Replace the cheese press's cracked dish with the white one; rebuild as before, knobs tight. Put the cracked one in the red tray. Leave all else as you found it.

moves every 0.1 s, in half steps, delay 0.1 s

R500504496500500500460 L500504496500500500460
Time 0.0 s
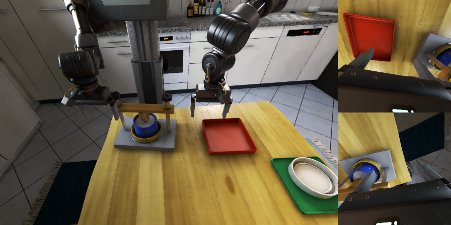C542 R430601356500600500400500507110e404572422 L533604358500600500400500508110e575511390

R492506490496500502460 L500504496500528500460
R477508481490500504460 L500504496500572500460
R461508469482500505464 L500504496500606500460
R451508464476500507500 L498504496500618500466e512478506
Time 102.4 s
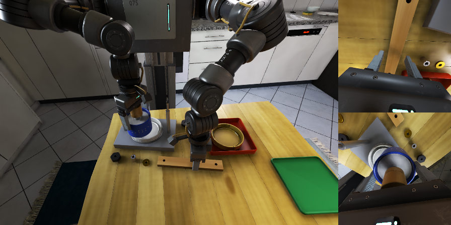C542 R466605359500600500449500414100e411512358 L519632327500600500510500600059e556527355

R519540546e530518496
R510536522e522512498
R504526504
R502516498 L500508498500500500500
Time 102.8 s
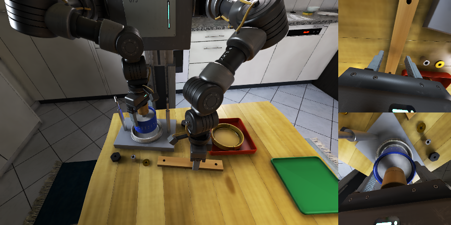C542 R469611366500600500449500414100e414516357 L519632327500600500510500600059e556526355

hold
hold
hold
hold
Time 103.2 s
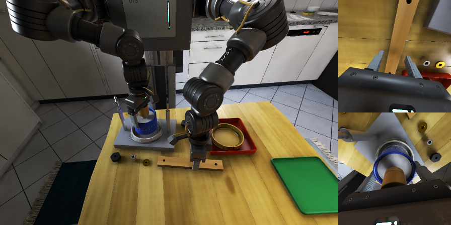C542 R469612366500600500449500414100e414518357 L519632327500600500510500600059e556527355

hold
R500508498 L500514498
R500514498 L502524498
R502520498 L502532498
R502518496 L500532496
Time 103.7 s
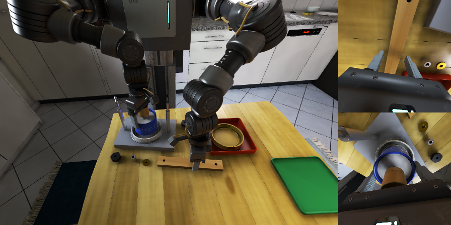C542 R469614366500600500449500414100e415520357 L519635327500600500510500600059e556529355

R502520498 L498530496
R500518498 L498528498
R500518498 L500518496
R502516498
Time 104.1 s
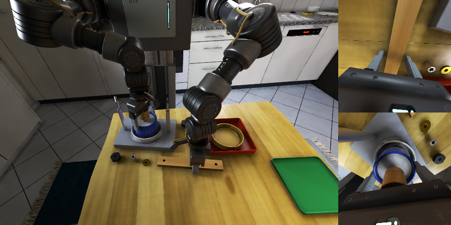C542 R469618366500600500449500414100e415523357 L519640327500600500510500600059e554533355

R502512498
hold
hold
L500504496500500500467
hold
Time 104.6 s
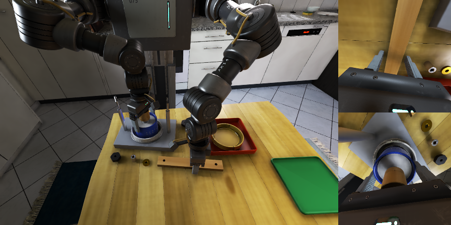C542 R469619366500600500449500414100e415523357 L519640327500600500510500600059e555533355

hold
hold
hold
hold
